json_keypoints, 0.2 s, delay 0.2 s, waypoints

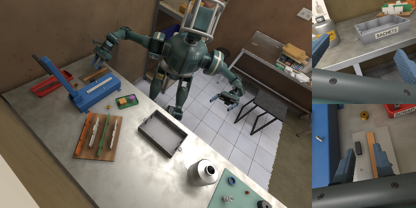R 330 -554 893, 69 -34 -64, -44 -90 -1, 31. L 382 272 946, 75 -66 -6, -62 -66 -42, 110. Base. Camera 982 -134 1585, -59 3 -81, -21 96 19
{"right": {"points": [247.7, -514.2, 970.2, 341.6, -531.5, 893.2, 318.8, -577.4, 892.8]}, "left": {"points": [291.7, 350.9, 953.4, 341.5, 228.7, 918.6, 421.8, 314.9, 973.6]}, "base": [0.0, 0.0, 0.000]}

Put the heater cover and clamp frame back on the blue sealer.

{"right": {"points": [235.1, -522.0, 929.7, 328.9, -539.2, 852.5, 306.4, -585.2, 852.4]}, "left": {"points": [291.1, 350.0, 954.2, 341.9, 228.5, 918.5, 421.7, 315.2, 973.2]}, "base": [-0.5, 0.3, 0.000]}
